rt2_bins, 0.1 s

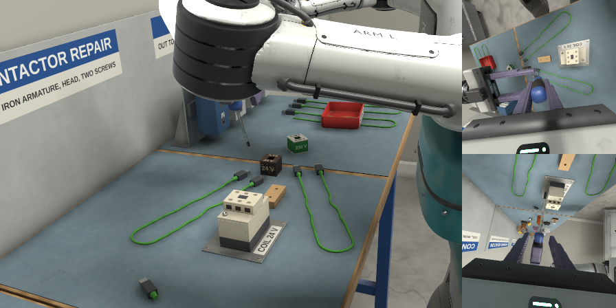R 444 -76 227, 17 89 -43, -98 19 0, 55. L 451 -48 246, -7 -41 -91, 17 89 -42, 29. Base. Camera 218 734 478, 27 -88 -40, -96 -26 -7

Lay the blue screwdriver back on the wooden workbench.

0 129 131 127 129 128 128 226 128 128 128 128 128 128 255 128 128 128
